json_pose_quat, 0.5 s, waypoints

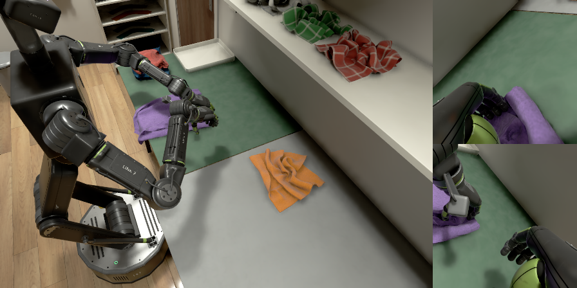R 482 -99 951, 6 3 -100, 91 41 7, 50, tips 15 14 124, 21 80 125, 4 79 125, -13 80 121, -27 82 109. L 554 76 821, 1 0 -100, -98 17 -1, 55, tips 15 -11 124, 21 -82 125, 4 -81 126, -13 -82 121, -27 -84 109. Base. Camera 181 -870 1803, 28 59 -76, 91 -42 0
{"right": {"position": [0.482, -0.099, 0.951], "rotation": [0.017, 0.540, 0.841, 0.029], "gripper": 0.050, "thumb": [0.015, 0.014, 0.124], "index": [0.021, 0.080, 0.125], "middle": [0.004, 0.079, 0.125], "ring": [-0.013, 0.080, 0.121], "little": [-0.027, 0.082, 0.109]}, "left": {"position": [0.554, 0.076, 0.821], "rotation": [0.003, -0.643, 0.766, -0.003], "gripper": 0.055, "thumb": [0.015, -0.011, 0.124], "index": [0.021, -0.082, 0.125], "middle": [0.004, -0.081, 0.126], "ring": [-0.013, -0.082, 0.121], "little": [-0.027, -0.084, 0.109]}, "base": [0.000, 0.000, 0.000]}

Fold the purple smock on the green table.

{"right": {"thumb": [0.015, 0.013, 0.124], "index": [0.021, 0.079, 0.125], "ring": [-0.013, 0.079, 0.122], "little": [-0.028, 0.081, 0.110]}, "left": {"position": [0.570, 0.073, 0.822], "thumb": [0.015, -0.012, 0.124], "middle": [0.004, -0.081, 0.125], "ring": [-0.012, -0.081, 0.121]}}
